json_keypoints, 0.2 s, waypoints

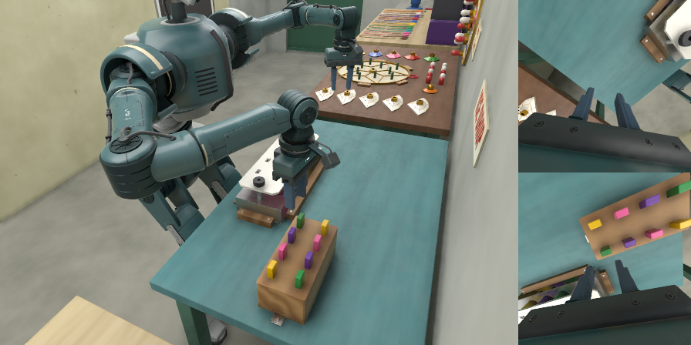R 435 -222 147, -1 1 -100, -15 -99 0, 38. L 384 331 194, 0 1 -100, -88 -47 0, 38. Base. Camera 645 -785 627, -38 73 -57, 90 43 -5
{"right": {"points": [436.2, -222.4, 267.2, 439.9, -193.0, 147.3, 431.1, -250.7, 147.1]}, "left": {"points": [384.0, 329.7, 314.3, 358.2, 317.0, 194.2, 409.7, 344.5, 194.4]}, "base": [0.0, 0.0, 0.000]}

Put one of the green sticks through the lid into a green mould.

{"right": {"points": [451.4, -230.1, 259.2, 451.4, -200.4, 139.3, 449.8, -258.8, 139.1]}, "left": {"points": [384.0, 329.4, 314.3, 358.3, 316.7, 194.2, 409.7, 344.3, 194.4]}}
